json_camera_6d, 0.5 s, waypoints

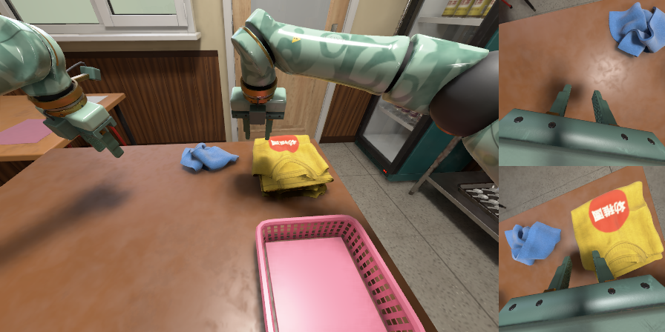R 21 -82 473, 2 53 85, 100 4 -5, 39. L -327 -40 428, -3 57 82, 94 29 -16, 41. Base. Head -6 40. Camera 390, 0 -77 -64
{"right": {"position": [0.021, -0.082, 0.473], "rotation": [0.063, -0.845, 0.531, 0.998, 0.042, -0.052], "gripper": 0.039}, "left": {"position": [-0.327, -0.040, 0.428], "rotation": [0.329, -0.770, 0.546, 0.944, 0.287, -0.164], "gripper": 0.041}, "base": [0.000, 0.000, 0.000], "head": [-0.100, 0.699]}

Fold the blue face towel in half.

{"right": {"position": [0.021, -0.082, 0.473], "rotation": [0.063, -0.845, 0.531, 0.998, 0.041, -0.053], "gripper": 0.039}, "left": {"position": [-0.328, -0.040, 0.428], "rotation": [0.329, -0.770, 0.546, 0.944, 0.287, -0.165], "gripper": 0.041}, "base": [0.003, 0.127, -0.002], "head": [-0.101, 0.699]}
